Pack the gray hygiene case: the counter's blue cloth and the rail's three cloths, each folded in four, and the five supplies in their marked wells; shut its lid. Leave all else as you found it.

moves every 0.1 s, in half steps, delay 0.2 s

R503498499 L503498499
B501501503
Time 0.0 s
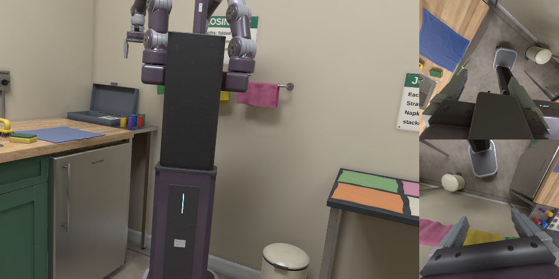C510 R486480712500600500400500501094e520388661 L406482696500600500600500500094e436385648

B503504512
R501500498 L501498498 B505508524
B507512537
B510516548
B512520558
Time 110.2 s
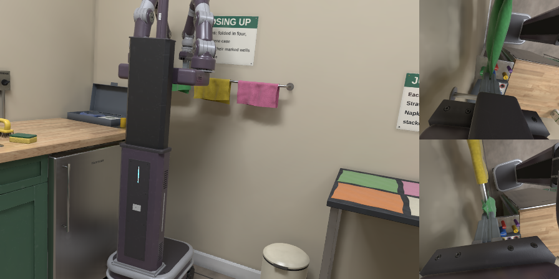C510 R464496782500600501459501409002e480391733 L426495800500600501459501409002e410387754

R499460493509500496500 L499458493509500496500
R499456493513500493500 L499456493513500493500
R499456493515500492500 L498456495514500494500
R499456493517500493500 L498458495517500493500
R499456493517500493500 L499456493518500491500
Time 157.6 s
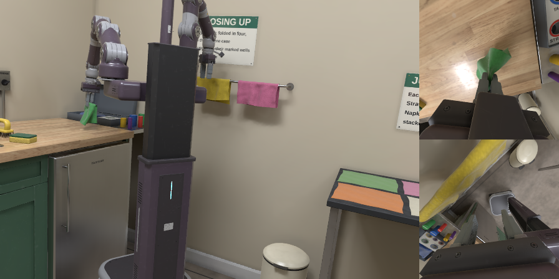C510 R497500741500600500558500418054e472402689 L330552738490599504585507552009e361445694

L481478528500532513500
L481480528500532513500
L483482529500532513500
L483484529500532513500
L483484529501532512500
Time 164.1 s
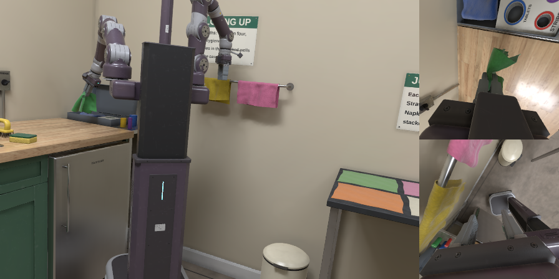C510 R520500726500600500535500406054e484402682 L316540764457588519580547463009e364442708

L497498492 B500500499
L497498489500498500500 B501500497
L494498486 B502500495
L490498481500498500500 B503500493
L488498476500496500500 B503500491
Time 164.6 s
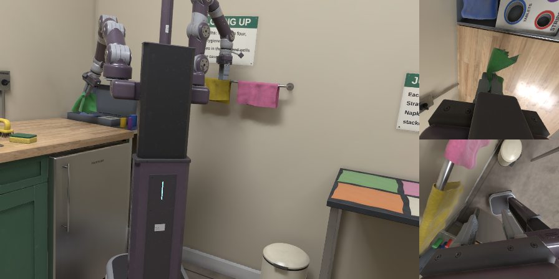C510 R521500725500600500534500406054e484402682 L316540764457588519580547464009e364441709

L486498470500494500500 B504500489
L484498465500494500500 B504500487
L482498461500494500500 B505500485
L479498458500494500500 B505500483
L478498455500492500500 B506500482
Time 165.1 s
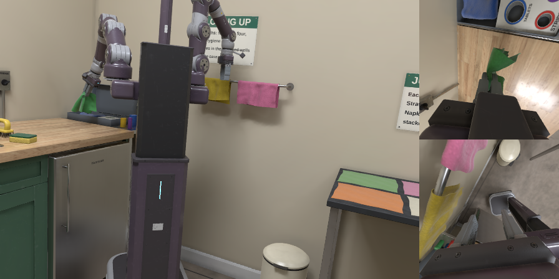C510 R524500724500600500530500405054e485402683 L316540763457588519581547464009e364439710

L476498451500492500500 B507500481
L476498447500492500500 B507500480
L472498445500490500500 B507500478
L471498442499490502500 B507500477
L471498440497490501500 B508500476
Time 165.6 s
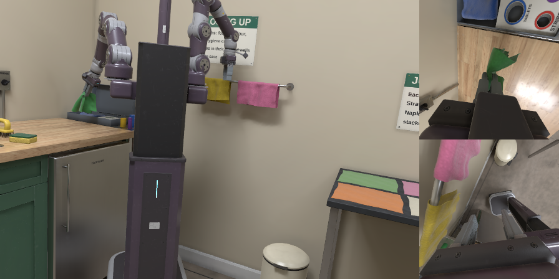C510 R527500722500600500523500403054e486402683 L315540764457588520581547464009e363436713

L471498438498490499500 B508500476
L471498438500490500500e483488473 B509500475
L469498439500490500500e483488473 B509500475
L470500437500490500500e483490473 B509500475
L469498439500490500500 B508500475
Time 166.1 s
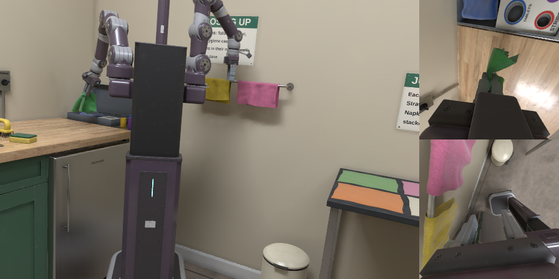C510 R532500718500600500514500401054e487402683 L316540764457588519581547464009e363433718

L470498437500490500500 B508499475
L470498437499490502500 B508499476
L473498439499490502500 B508500476
L473498443500490500500 B508500477
L472500445498490499500 B508500478
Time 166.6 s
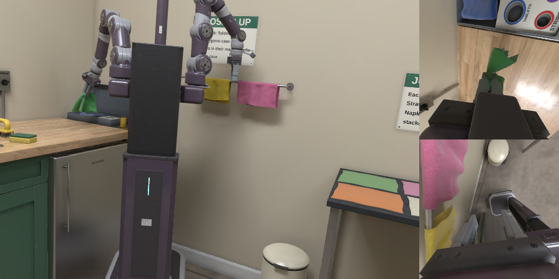C510 R536500714500600500506500400054e488402684 L316540764457588520580547463009e364432721

L473500448498490499500 B507500479
L476498451500492500500 B506500480
L478498452500492500500 B506500481
L480498456499492502500 B506500482
L482498461499494502500 B506500484
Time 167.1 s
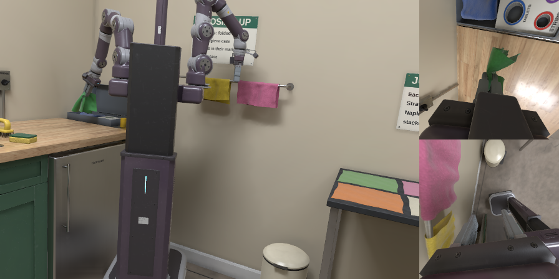C510 R539500710500600500498500400054e489402684 L316540764458588520581547464009e365431723

L484498467500494500500 B505500486
L485498472 B504500488
L489500474500496500500 B503500490
L489498478500496500500 B503500492
L493498483 B502500494
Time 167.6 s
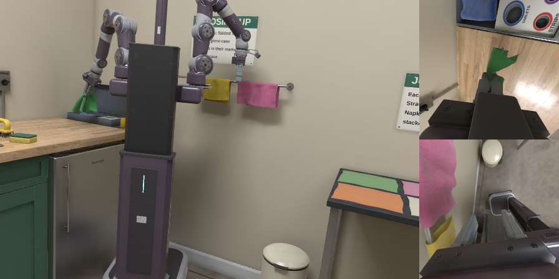C510 R541500708500600500493500400054e490402684 L316540764457588520580547463009e366431724

L497498489 B501500496
L497498492
L496498491500498500500 B501500499
L496498487 B502500497
L494498481500496500500 B504501495
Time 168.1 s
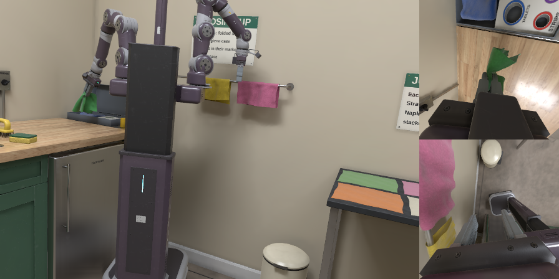C510 R542500707500600500492500400054e490402684 L316540763458588519581547463009e366431725

L492498476 B506501492
L490500468500496500500 B508501490
L488500462499496502500 B510501488
L486500452499494502500 B511502486
L486500445500492500500 B512502484
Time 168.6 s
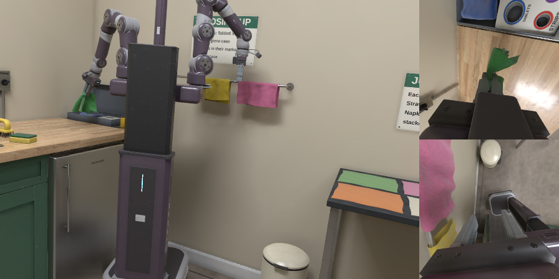C510 R542499707500600500489500401054e490402685 L316540763457588520581547464009e367431725

L481500441500492500500 B513502483
L481498436498492499500 B515502481
L480498433498492499500 B516503480
L479500433500490500500 B516503479
L479500433499490502500 B516502479
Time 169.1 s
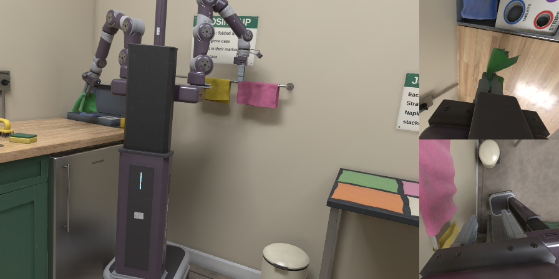C510 R544499708500600500483500401054e491402689 L316540763457588520581547464009e370431727

L479500428499492502500 B517502479
L479498428498492499500 B517503479
L480498431498490499500 B516503479
L480500435500490500500 B516502480
L479500437499492502500 B515502481
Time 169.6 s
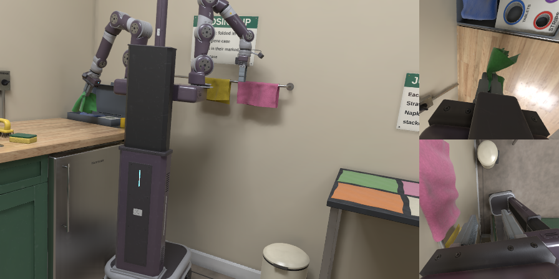C510 R546500709500600500475500403054e491402695 L316540763458588519581547464009e374432733

L483498442499494502500 B514502482
L485498447498494499500 B513502483
L485498451500492500500 B512502485
L485500459 B510502488
L489500465500496500500 B508501490
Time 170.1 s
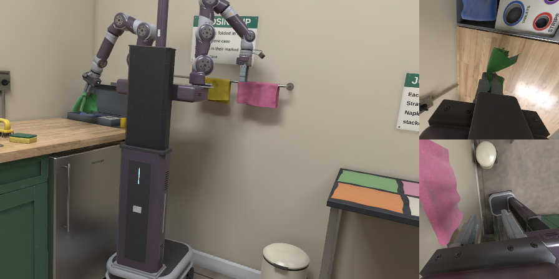C510 R548500709500600500469500405054e492402699 L316540764457588520580547464009e378433738

L491498473500496500500 B506501492
L494498481 B504501494
L498498487 B503501496
hold
hold
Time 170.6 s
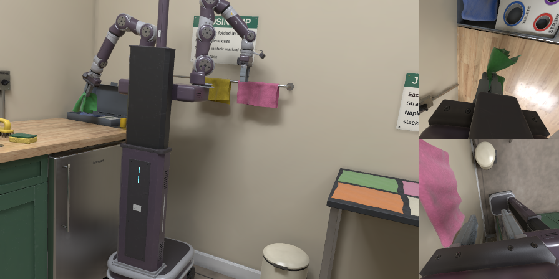C510 R549500710500600500466500406054e493402701 L316540764457588520580547464009e379433740

hold
hold
L495498513
L488498532501500503500
L480500551503500506500
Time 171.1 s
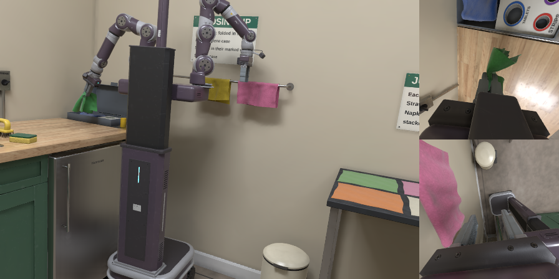C510 R549500709500600500466500406054e493402701 L315540765457588520580547464009e379433741

L476500564504500509500
L473498569504500509500
L472496571504500509500
L469496572504500509500
L470498570504500509500
